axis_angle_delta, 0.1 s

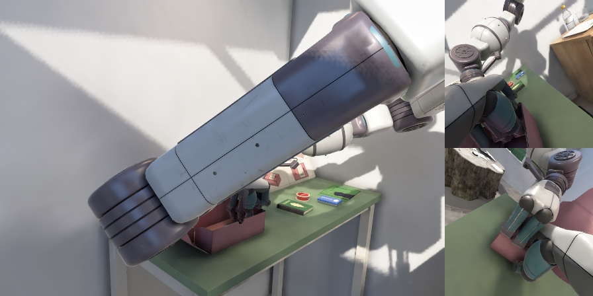R 616 -122 824, 12 0 -99, 3 100 0, 3, tips 22 49 151, 29 72 154, 6 73 154. L 554 -116 850, 6 -33 -94, 3 95 -32, 0, tips 22 -35 152, 30 -49 82, 8 -50 80. Base. Camera -67 669 1267, 69 -69 -21, -70 -71 3

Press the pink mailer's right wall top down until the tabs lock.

right position: 0.0 0.0 -0.1; rotation: 0.20 -0.66 -0.72 0.1; gripper: 0.0; thumb: 0.5 2.4 -1.0; index: 0.0 -2.1 -0.9; middle: 0.1 -1.5 -0.8
left position: 0.0 0.0 -1.3; rotation: -0.07 -0.91 0.41 0.2; thumb: 0.0 0.0 -0.1; index: 0.0 -0.3 -0.3; middle: 0.0 0.0 0.0
